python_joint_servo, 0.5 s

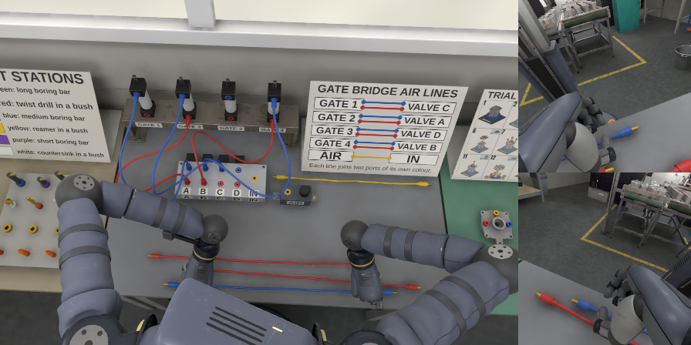R joints 84 59 -127 120 89 -92 -111, 253 -360 40, 1 -40 -92, -100 -3 0, 6, tips 18 32 106, 18 62 107, 7 43 74, -10 41 66, -22 39 60. L joints 80 25 -121 115 -74 83 94, 244 168 40, -1 40 -91, 100 2 0, 7, tips 17 -31 106, 18 -63 108, 6 -43 74, -10 -41 66, -21 -39 59. Torso joints 741. Base. Camera 82 -48 1191, 40 2 -92, 5 -100 0
right.servo_j([1.466, 1.027, -2.210, 2.096, 1.560, -1.598, -1.933])
right.gripper.move(0.006)
right.move_thumb(0.018, 0.032, 0.106)
right.move_index(0.018, 0.062, 0.107)
right.move_middle(0.007, 0.043, 0.074)
right.move_ring(-0.010, 0.041, 0.066)
right.move_little(-0.022, 0.039, 0.060)
left.servo_j([1.399, 0.444, -2.106, 1.999, -1.293, 1.443, 1.648])
left.gripper.move(0.007)
left.move_thumb(0.017, -0.031, 0.106)
left.move_index(0.018, -0.063, 0.108)
left.move_middle(0.006, -0.043, 0.074)
left.move_ring(-0.010, -0.041, 0.066)
left.move_little(-0.021, -0.039, 0.059)
torso.move(0.741)
base.move(0.000, 0.000, 0.000)

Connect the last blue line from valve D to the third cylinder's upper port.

right.servo_j([1.423, 1.056, -2.184, 2.062, 1.530, -1.608, -1.973])
right.gripper.move(0.010)
right.move_thumb(0.018, 0.029, 0.106)
right.move_index(0.018, 0.065, 0.107)
right.move_middle(0.007, 0.044, 0.073)
right.move_little(-0.021, 0.039, 0.060)
left.servo_j([1.396, 0.454, -2.114, 2.001, -1.306, 1.438, 1.640])
left.gripper.move(0.010)
left.move_thumb(0.017, -0.029, 0.106)
left.move_index(0.017, -0.065, 0.107)
left.move_little(-0.021, -0.040, 0.059)
